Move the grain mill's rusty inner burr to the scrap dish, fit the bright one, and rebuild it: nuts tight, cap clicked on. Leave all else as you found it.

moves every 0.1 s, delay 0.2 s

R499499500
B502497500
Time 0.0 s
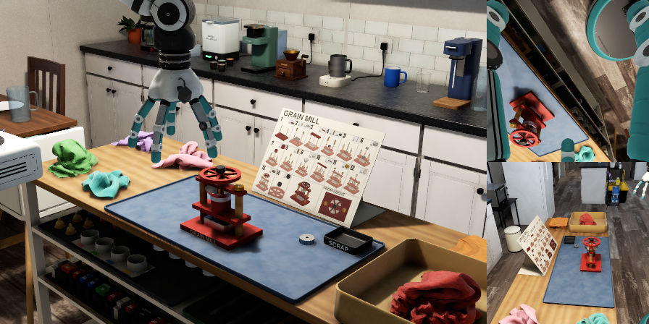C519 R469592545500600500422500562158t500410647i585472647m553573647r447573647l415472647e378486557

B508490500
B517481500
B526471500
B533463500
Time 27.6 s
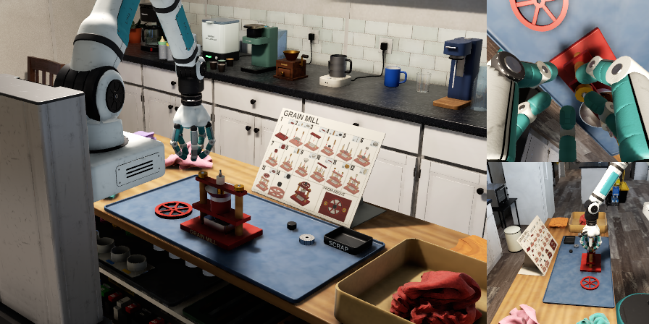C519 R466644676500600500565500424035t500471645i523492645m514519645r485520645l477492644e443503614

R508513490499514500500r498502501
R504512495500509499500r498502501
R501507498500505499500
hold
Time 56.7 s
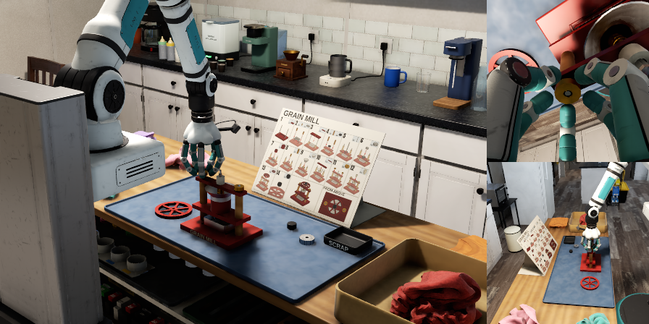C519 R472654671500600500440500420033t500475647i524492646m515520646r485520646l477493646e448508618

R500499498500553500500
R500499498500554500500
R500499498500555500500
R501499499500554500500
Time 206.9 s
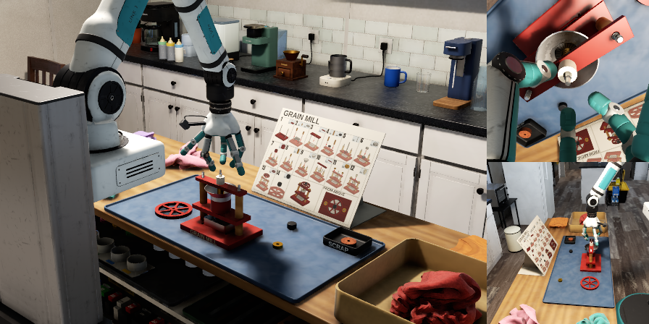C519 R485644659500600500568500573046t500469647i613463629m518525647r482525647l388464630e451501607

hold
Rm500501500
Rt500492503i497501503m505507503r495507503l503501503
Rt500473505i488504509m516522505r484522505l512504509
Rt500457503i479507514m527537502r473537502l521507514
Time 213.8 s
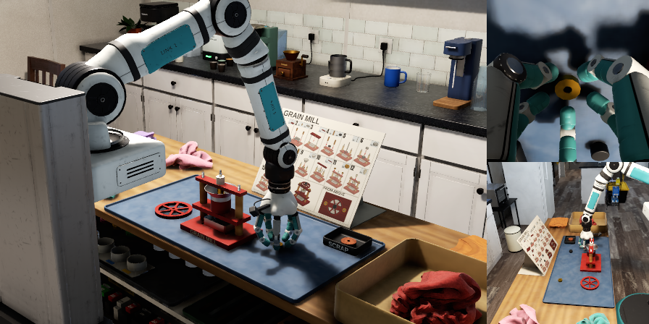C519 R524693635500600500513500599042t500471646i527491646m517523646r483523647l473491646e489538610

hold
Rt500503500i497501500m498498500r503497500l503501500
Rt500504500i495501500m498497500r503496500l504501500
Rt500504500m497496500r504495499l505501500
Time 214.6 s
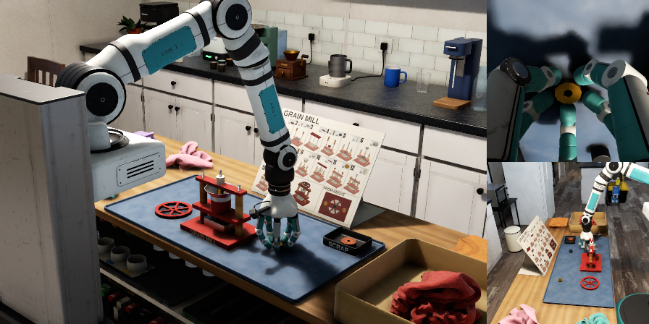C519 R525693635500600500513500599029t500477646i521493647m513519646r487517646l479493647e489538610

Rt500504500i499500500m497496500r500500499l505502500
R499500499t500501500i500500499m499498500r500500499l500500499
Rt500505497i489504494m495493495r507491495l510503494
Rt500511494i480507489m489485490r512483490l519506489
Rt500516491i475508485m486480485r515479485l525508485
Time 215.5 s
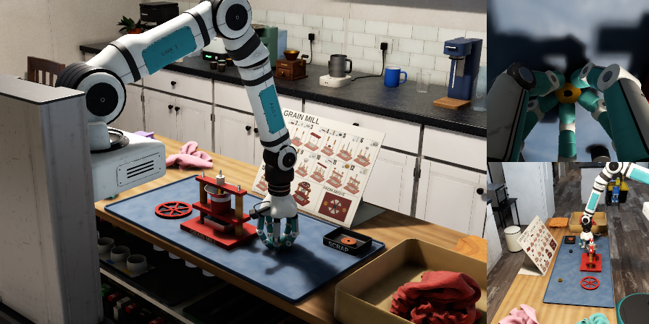C519 R524693635500600500513500599020t500481646i518493646m511514646r489514646l483495646e489538610

R499487499
R500484500
R500486500
hold
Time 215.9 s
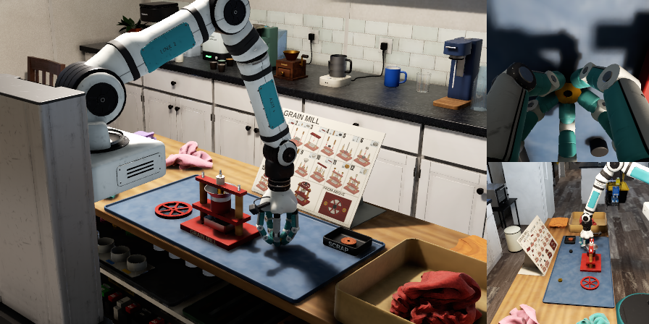C519 R524689635500600500513500599020t500482646i518493646m511514646r489514646l483495646e488535609

hold
hold
hold
R499485499500490500500
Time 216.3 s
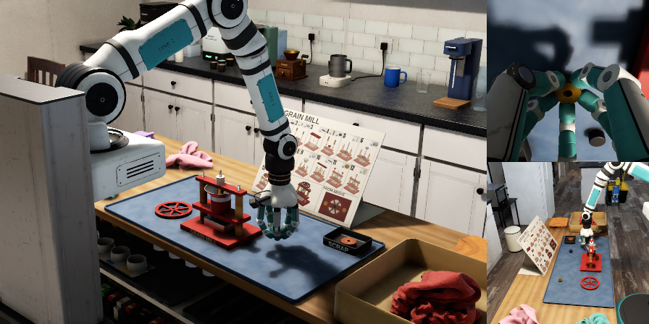C519 R525686635500600500513500599020t500482646i518493646m511514646r489514646l483495646e487532608

R498470499500478500500
R496458500500464500500r516482486l524505485
R494455502500453500500
R491455504500447500500
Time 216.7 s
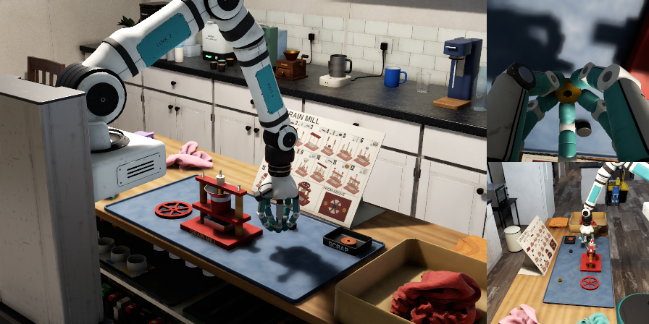C519 R524675635500600500483500599020t500482646i518494646m511514646r489514646l483495646e483524606

R487459504500446500500
R483464506500446500500
R479468508500446501500
R475470509500446501500
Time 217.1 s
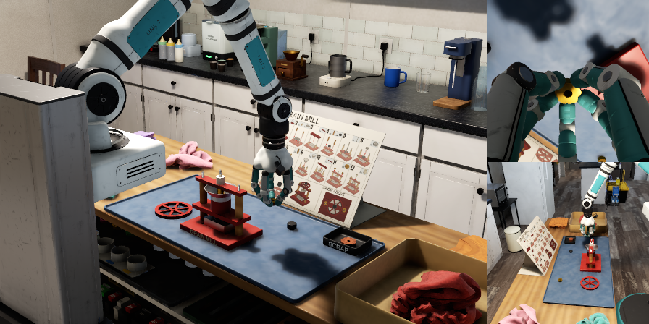C519 R519658637500600500418500557020t500482646i518494646m511514646r489514646l483494646e473511602

R472471510500446500500
R467472512500446500500
R465475513500449500500
R471489511500461501500
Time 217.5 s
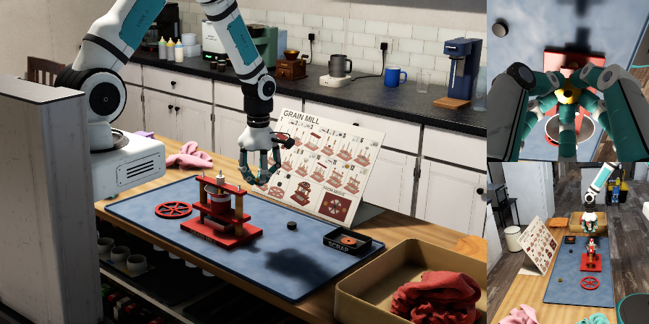C519 R507646642500600500402500481020t500482646i518494646m511514646r489514646l483494646e462502600

R481504507500475501500
R491508503500487501500
Ri477509485r517483486
hold
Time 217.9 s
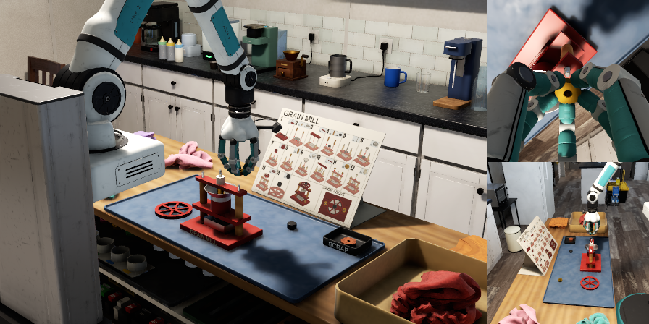C519 R498644646500600500418500443020t500482646i518494646m511514646r489514646l483494646e457500601

hold
hold
R500507499
R500514498
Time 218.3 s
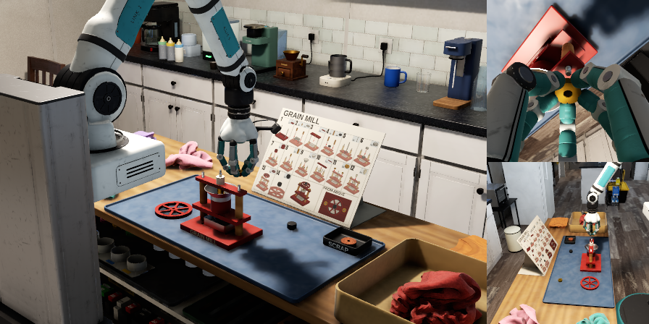C519 R498645646500600500419500442020t500482646i518494646m511514646r489514646l483494646e457500601

R500515498
R500511499
R500509499
R500506498
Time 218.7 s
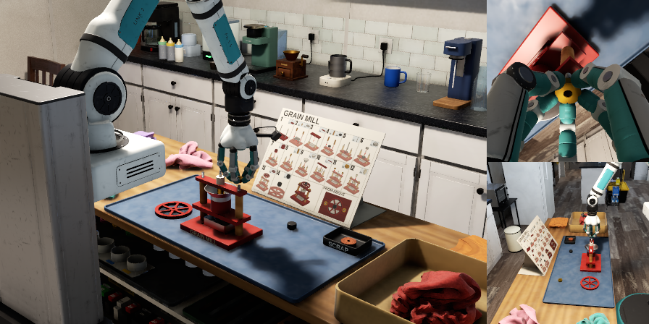C519 R498651646499600500419499442020t500482646i518494646m511514646r489514646l483494646e460503604

R500503498
hold
hold
hold
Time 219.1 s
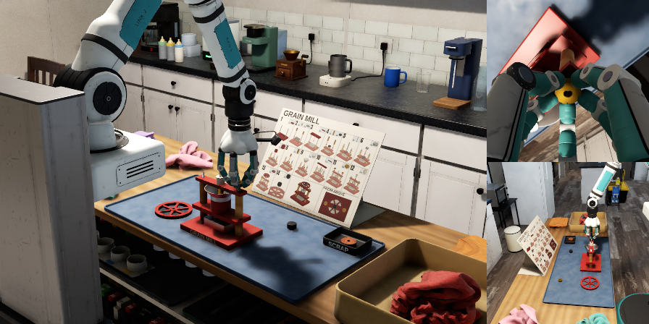C519 R498653646500600500419499442020t500482646i518494646m511514646r489514646l483494646e461504605

R500503499t500516491i476509485m485481485r517482485l525505484
R500506499500504500500
R500505499500522500500
R500501499500542500500
R500501499500552500500
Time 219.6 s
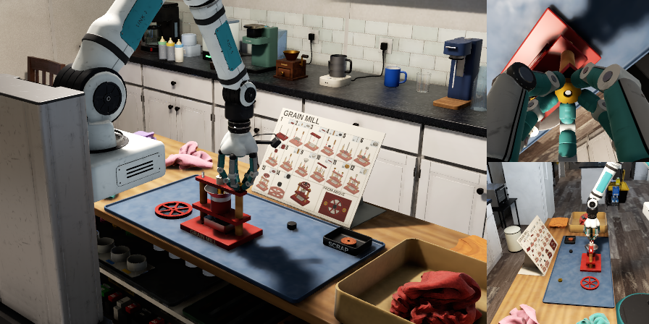C519 R498654646500600500415499447020t500482646i518494646m511514646r489514646l483495646e462505606

R500501499500554500500
R500501499500554500500
R500501499500554500500
R499501499500554500500
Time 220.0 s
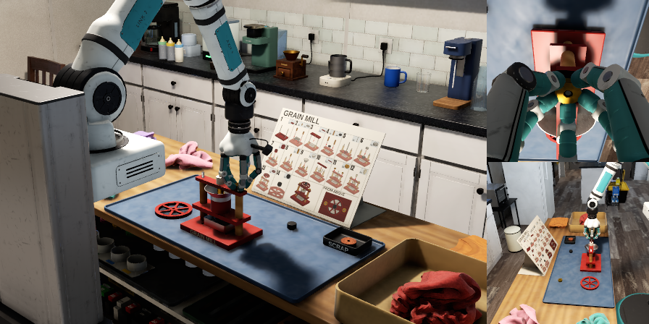C519 R498654646500600500402500518020t500482646i518494646m511514646r490514646l483495646e462506606

R499501499500554500500t500516490i476510485m484481484l525504484
R499501498500554500500
R499501498500554500500
R499501499500554500500
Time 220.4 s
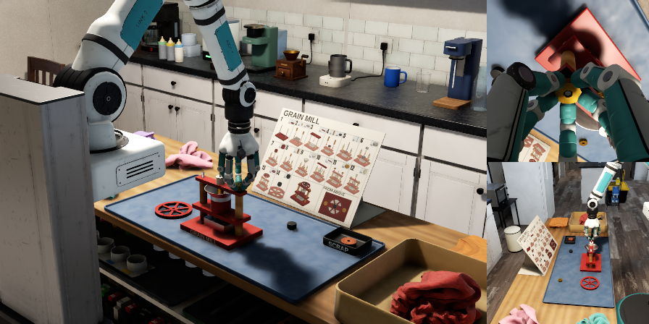C519 R498654646500600500452500588020t500482645i518494647m511514646r490514646l483494646e462505606

R499501499500555500500
R499501499500555500500
R499500499500554500500
R499500499500554500500
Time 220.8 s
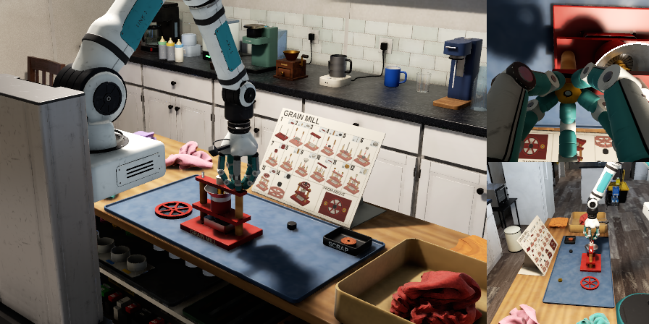C519 R498654646500600500520500598020t500482645i518494647m511514646r489514646l483494646e461505606

R499501499501554500500
R499501499501554500500
R499500499500554501500
R499500499500554501500
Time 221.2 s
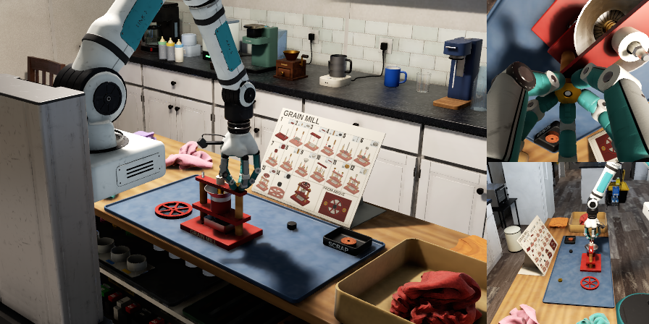C519 R498654646501600500589499546020t500482645i518494646m511514646r489514646l483494646e461505606

R499501499500554500500i475508485
R499501499500555500500
R499500499500555500500
R499501499500554500500
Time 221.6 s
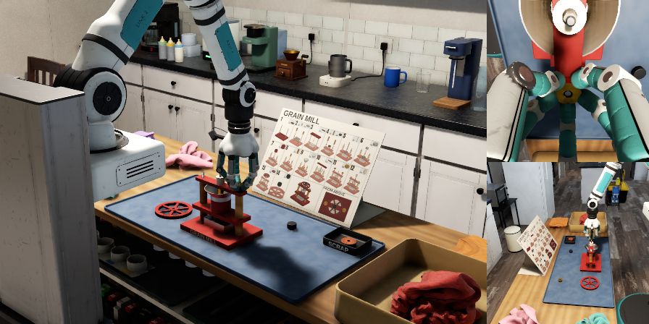C519 R498655646500600500598500479020t500482645i518494647m511514646r489514646l483494646e462506606

R499501500500554500500
R499500499500554500500
R500500499500554500500
R500501499500553500500t500514492i478509486m485483486r515484487l523504486
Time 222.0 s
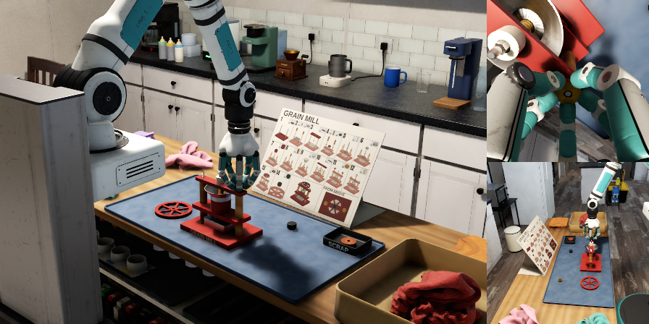C519 R498655646500600500553500415020t500482645i518494647m511514646r489514646l483494646e462506606

R500501499500538500500t500507497i490504495m493492495r508492495l511502495
R500500499500517500500t500499500i499500500m500499500r501500500l501500500
Ri500499500m501500500r500501500l499500500
Ri500500499m500500499
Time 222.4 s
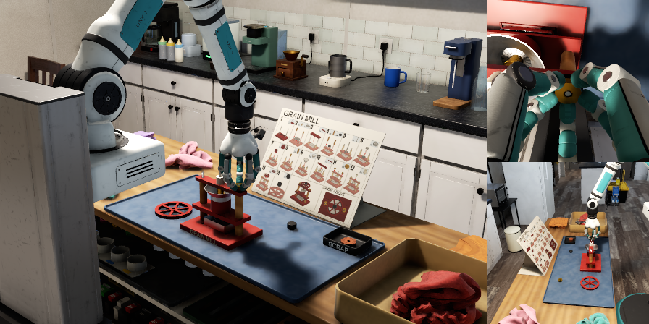C519 R498655646500600499493499400021t500481646i519494647m511515646r489515647l482495647e462506606

R500501499501500500500t500500499i500500499m500501499r500500499l500499499
Rt500498499i502500499r499501499l499499499
Rt500496500i503499500m501503500r498502499l497498499
Ri503499500m502503500
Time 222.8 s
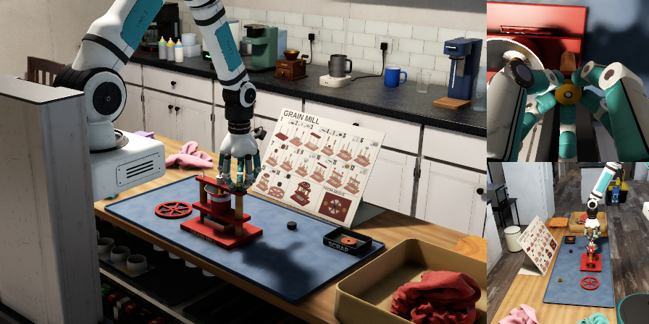C519 R498655646500600500492500400025t500479645i520493647m512517646r488517646l480494646e462506606

Rt500499500r499502500l498499500
Rt500500501i502500500r499502500l498499500
Rt500499501i501500500r499502501l498500501
hold
hold
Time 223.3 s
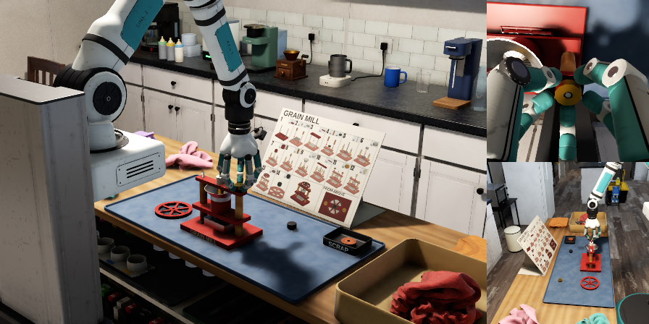C519 R498655646500600500492500400032t500477646i523492647m514519646r486519646l477493646e462506606

hold
R500498499500496500500
R500498499500478500500
R500499499500458500500m500501501
R500499498500449500500
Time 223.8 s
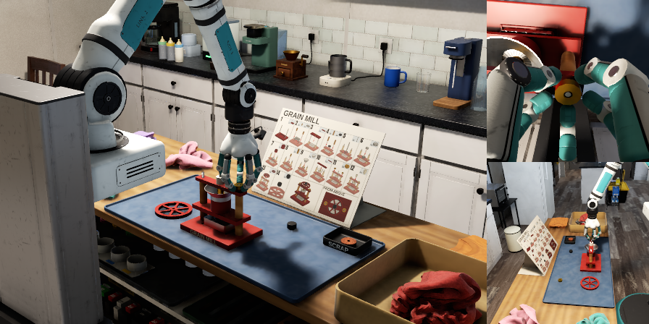C519 R498655646500600500498500400033t500476646i524492647m514520646r485520647l476493647e462506606

R500499498500447500500t500499500
R500499499500446500500
R500499499500446500500
R500499499500447500500
